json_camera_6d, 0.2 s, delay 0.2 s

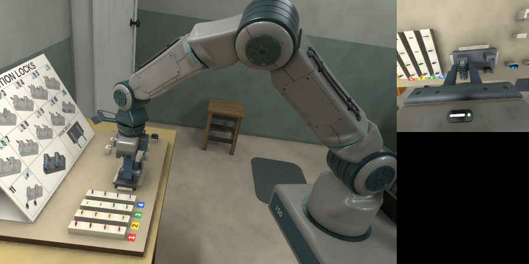R -188 105 811, -14 87 47, 2 -47 88, 28. Base. Camera 1390, 14 -87 -47
{"arm": {"position": [-0.188, 0.105, 0.811], "rotation": [-0.990, -0.133, -0.044, 0.025, -0.475, 0.880], "gripper": 0.028}, "base": [0.000, 0.000, 0.000]}

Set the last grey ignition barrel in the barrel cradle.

{"arm": {"position": [-0.187, 0.094, 0.805], "rotation": [-0.990, -0.134, -0.044, 0.025, -0.475, 0.880], "gripper": 0.028}, "base": [0.000, 0.000, 0.000]}
